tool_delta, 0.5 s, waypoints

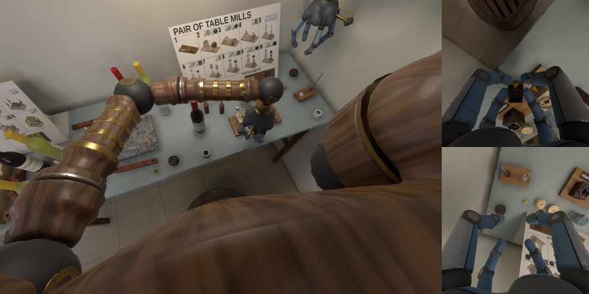R 398 523 738, 0 100 0, -100 0 6, 70, tips 0 -45 179, 45 0 179, 0 45 178, -44 0 179. L 153 690 362, 0 100 0, -97 0 -26, 40, tips 0 29 175, 23 0 173, 5 -31 176, -31 5 176. Base. Camera 1621, 0 92 38, 100 0 0

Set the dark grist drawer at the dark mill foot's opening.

R500500500500500500501t500501500i500500499m500501500r500500500 L488410514500501449485t500501500i500500500m495508497r507495498 B500500500
